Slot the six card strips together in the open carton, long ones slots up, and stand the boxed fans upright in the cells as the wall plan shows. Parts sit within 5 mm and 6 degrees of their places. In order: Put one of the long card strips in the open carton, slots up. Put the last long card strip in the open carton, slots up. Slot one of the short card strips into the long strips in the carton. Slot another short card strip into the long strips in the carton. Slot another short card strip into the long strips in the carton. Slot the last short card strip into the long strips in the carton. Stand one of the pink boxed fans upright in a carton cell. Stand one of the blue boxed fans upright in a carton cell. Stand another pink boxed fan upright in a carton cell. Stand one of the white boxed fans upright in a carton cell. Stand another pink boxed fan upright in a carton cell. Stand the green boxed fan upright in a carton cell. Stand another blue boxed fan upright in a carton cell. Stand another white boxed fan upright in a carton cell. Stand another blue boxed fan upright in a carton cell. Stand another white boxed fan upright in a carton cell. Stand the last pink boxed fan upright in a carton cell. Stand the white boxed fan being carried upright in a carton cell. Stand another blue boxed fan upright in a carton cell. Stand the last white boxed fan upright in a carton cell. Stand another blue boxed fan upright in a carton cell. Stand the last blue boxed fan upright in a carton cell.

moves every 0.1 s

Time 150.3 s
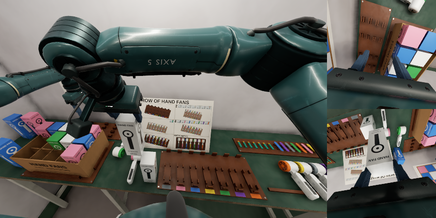C536 R471557312504591541400501508055e545509297 L393591369501600499492499400064e390533294 E505536

R485504495
R493501498
hold
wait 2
B500501500
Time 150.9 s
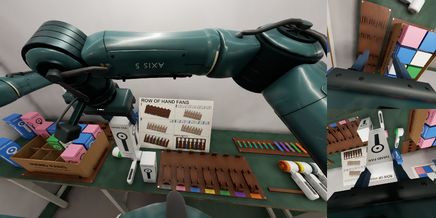C536 R469557311504591541400501508055e541510296 L393591369501600499492499400064e390533294 E505536

B500503500
B500506500
B500510500
B500514500
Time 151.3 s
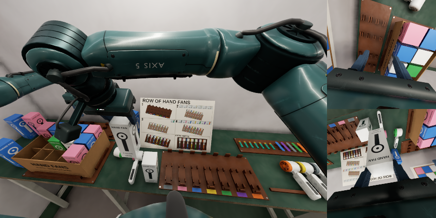C536 R469557311504591541400500508055e541510296 L393591369501600499492499400064e390533294 E505536

B500517500
B500519500
B500522499
B500525499
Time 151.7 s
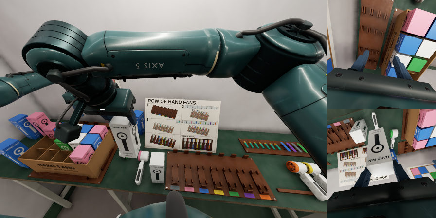C536 R469557311504591541400500508055e541510296 L393591369501600499492499400064e390533294 E505536

B500527500
B500529500
B500532499
B500534499
